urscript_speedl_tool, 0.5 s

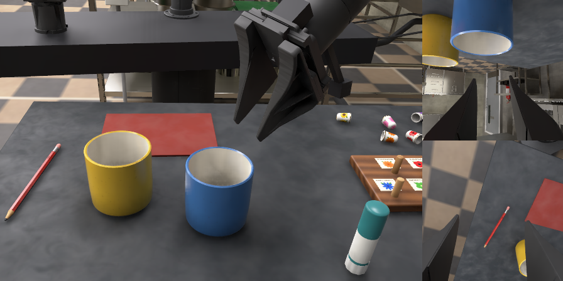R -308 130 598, -1 100 1, 96 1 29, 75. L 61 230 395, -64 63 -44, 62 10 -78, 37. Camera 374, 3 54 84, 100 -5 0

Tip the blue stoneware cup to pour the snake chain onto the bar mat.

speedl(in_tool([0.000, -0.001, 0.000, 0.00, 0.00, 0.00]), a=5) # right
rq_move(0) # right
speedl(in_tool([0.019, 0.043, 0.038, 0.18, -0.22, 0.29]), a=5) # left
rq_move(129) # left
